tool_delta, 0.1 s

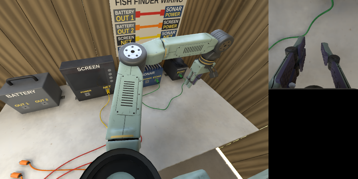R 335 418 451, -3 100 8, 95 0 30, 32. Base. Head -17 47. Camera 1321, 0 73 69, 100 0 0

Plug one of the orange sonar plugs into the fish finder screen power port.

R500500500500500500500 B483528500
